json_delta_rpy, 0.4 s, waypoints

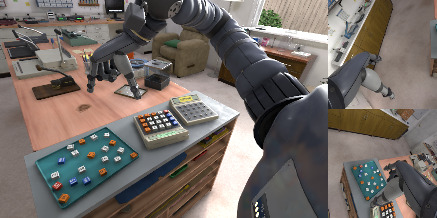R 430 -216 337, 0 0 -100, 100 2 0, 71, tips 15 -12 123, 16 105 124, 6 44 75, -10 40 66, -21 39 60. L 504 197 294, 0 0 -100, -100 0 0, 96, tips 15 12 123, 21 -106 124, 4 -106 125, -13 -107 122, -28 -104 102. Base. Camera 255 123 534, 13 -83 -55, -98 -19 6

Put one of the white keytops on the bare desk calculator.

{"right": {"position": {"x": 34.0, "y": -9.3, "z": -19.1}, "rotation": {"roll": -0.1, "pitch": 0.0, "yaw": 9.9}, "grip": 0.43, "thumb": {"thumb_x": 0.1, "thumb_y": 21.8, "thumb_z": 0.9}, "index": {"index_x": -0.5, "index_y": -21.7, "index_z": 1.0}, "middle": {"middle_x": 0.0, "middle_y": 0.0, "middle_z": -0.1}, "ring": {"ring_x": -0.3, "ring_y": 0.3, "ring_z": 0.1}, "little": {"little_x": 0.3, "little_y": 0.1, "little_z": -0.1}}, "left": {"position": {"x": -0.1, "y": 0.0, "z": 0.2}}, "base": {"forward": 0.1, "left": 0.0, "turn_left": 0.0}}
